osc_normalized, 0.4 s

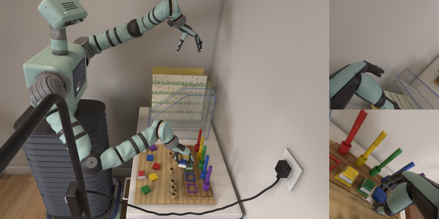R 582 -276 78, 4 -2 -100, 97 -26 4, 27, tips 13 18 105, 20 58 105, 6 59 105. L 601 36 490, 0 0 -100, -100 0 0, 81, tips 13 10 103, 18 -89 104, 3 -90 105. Camera 444 -965 799, 5 84 -54, 100 -3 5

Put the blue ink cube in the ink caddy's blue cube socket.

[0.183, -0.227, -0.116, -0.010, -0.005, 0.353, 0.69, 0.000, 0.000, 0.000, 0.000, 0.000, 0.000, 0.000, 0.000, 0.000, 0.001, -0.003, -0.001, 0.000, 0.000, 0.000, -1.00, 0.000, 0.000, 0.000, 0.000, 0.000, 0.000, 0.000, 0.000, 0.000]
